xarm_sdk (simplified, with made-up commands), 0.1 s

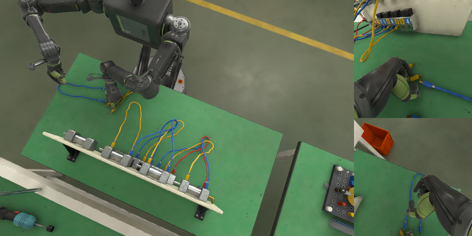R 474 -256 1000, 39 52 -76, 1 -83 -56, 15, tips 17 26 107, 17 68 107, 7 43 74, -10 40 66, -22 39 59. L 440 -47 857, 30 -25 -92, -63 -77 0, 14, tips 17 -26 106, 17 -68 107, 6 -44 74, -10 -40 66, -22 -39 60. Base. Camera 653 462 2110, -22 -9 -97, -39 92 0
right.set_servo_cartesian([473.6, -256.4, 1000.3, -143.5, -19.0, -12.8])
right.set_gripper_position(129)
right.move_thumb(16.9, 26.1, 106.6)
right.move_index(17.2, 68.1, 107.4)
right.move_middle(6.5, 43.4, 74.0)
right.move_ring(-10.1, 40.0, 66.1)
right.move_little(-21.7, 39.2, 59.4)
left.set_servo_cartesian([440.3, -47.4, 857.0, -179.9, -23.1, -39.4])
left.set_gripper_position(128)
left.move_thumb(16.9, -26.1, 106.4)
left.move_index(17.2, -67.7, 107.5)
left.move_middle(6.3, -43.6, 74.0)
left.move_ring(-10.3, -40.4, 66.0)
left.move_little(-21.8, -38.6, 59.8)
base.move(0.0, 0.0, 0.0)

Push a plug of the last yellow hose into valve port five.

right.set_servo_cartesian([473.4, -256.5, 1000.1, -143.6, -19.0, -12.8])
right.set_gripper_position(130)
right.move_thumb(17.0, 25.3, 106.8)
right.move_index(17.1, 68.9, 107.4)
right.move_middle(6.6, 43.6, 73.8)
right.move_ring(-10.3, 40.3, 65.6)
right.move_little(-21.1, 39.3, 58.9)
left.set_servo_cartesian([438.2, -48.4, 844.9, -179.7, -22.7, -39.7])
left.set_gripper_position(127)
left.move_thumb(16.2, -25.9, 106.4)
left.move_index(17.0, -67.4, 107.4)
left.move_middle(6.3, -43.6, 74.1)
left.move_ring(-10.4, -40.5, 65.5)
left.move_little(-21.5, -38.6, 59.8)
